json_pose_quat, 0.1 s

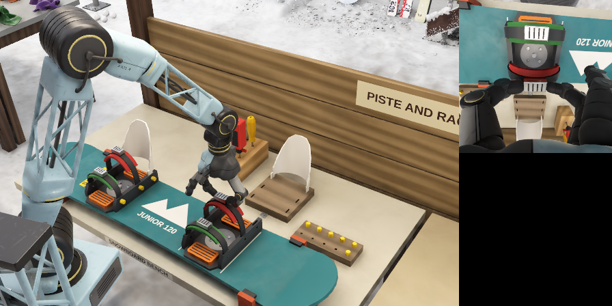R 469 -284 201, 1 3 -100, 28 96 4, 37, tips 0 -32 157, 30 101 174, 0 29 160, -30 100 174. Base. Camera -652 -810 1239, 75 33 -58, 36 -93 -6
{"arm": {"position": [0.469, -0.284, 0.201], "rotation": [0.002, 0.143, 0.990, 0.018], "gripper": 0.037, "thumb": [0.000, -0.032, 0.157], "index": [0.030, 0.101, 0.174], "middle": [0.000, 0.029, 0.160], "ring": [-0.030, 0.100, 0.174]}, "base": [0.000, 0.000, 0.000]}

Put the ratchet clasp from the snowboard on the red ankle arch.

{"arm": {"position": [0.468, -0.284, 0.200], "thumb": [0.000, -0.033, 0.157], "index": [0.030, 0.101, 0.173], "ring": [-0.030, 0.101, 0.174]}}
